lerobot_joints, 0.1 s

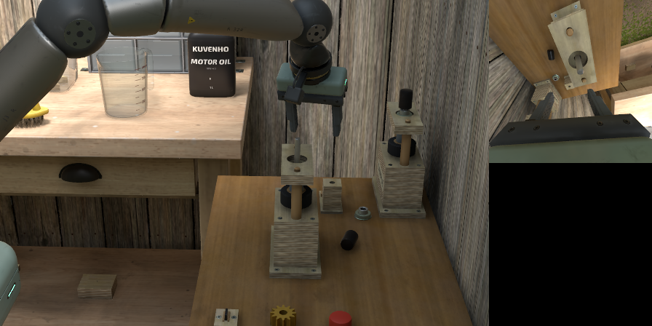R joints -15 41 10 62 11 65 -56, 654 306 236, 10 35 -93, -97 26 0, 66. Torso joints 466. Camera 578 -954 748, -4 91 -42, 100 4 -1
{"j1.pos": -15.4, "j2.pos": 40.6, "j3.pos": 10.5, "j4.pos": 61.8, "j5.pos": 11.1, "j6.pos": 65.1, "j7.pos": -56.1, "grip.pos": 60, "t1.pos": 465.6}

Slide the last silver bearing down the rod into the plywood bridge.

{"j1.pos": -18.5, "j2.pos": 42.3, "j3.pos": 7.8, "j4.pos": 59.7, "j5.pos": 11.0, "j6.pos": 61.7, "j7.pos": -46.5, "grip.pos": 56, "t1.pos": 465.7}
